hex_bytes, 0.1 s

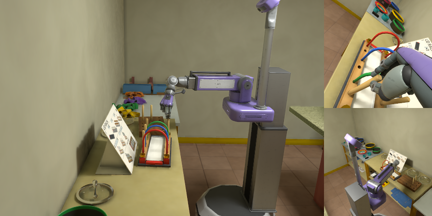R 55 625 1860, -2 100 -4, -25 -4 -97, 6, tips 16 38 121, 24 59 122, 7 60 123, -8 29 64, -17 31 57. Base. Camera 1659, 1 29 96, 100 -2 0

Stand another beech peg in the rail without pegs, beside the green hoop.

7FE801810800800800FFF800800800800800800800800800800800800800800800800800800
